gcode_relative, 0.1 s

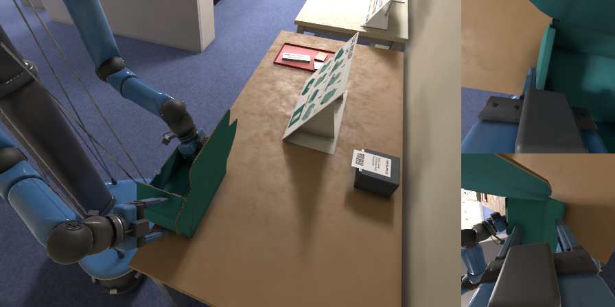R 518 -157 923, 27 73 -62, 30 -68 -67, 70. L 504 110 823, 42 1 -91, 3 -100 1, 13. Base. Camera 811 -391 1547, -26 60 -75, 92 40 0

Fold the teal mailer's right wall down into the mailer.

T1 G91 G1 X-0.7 Y7.7 Z-5.9 A-2.1 B0.0 C-0.8 S70.3
T2 G91 G1 X0.0 Y0.0 Z0.0 A0.0 B0.0 C0.0 S4.1
